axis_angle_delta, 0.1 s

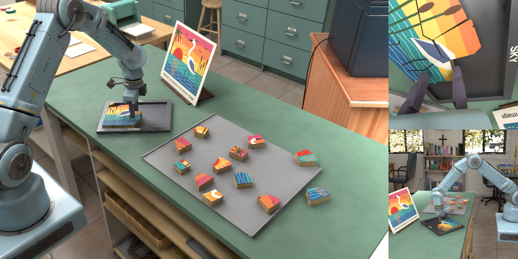R 568 146 38, -9 -6 -99, 78 61 -11, 42. Base. Camera -91 -781 754, 58 56 -59, 69 -73 -1

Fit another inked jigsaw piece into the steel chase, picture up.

position: 0.1 0.1 1.1
base: 0.0 0.0 0.0
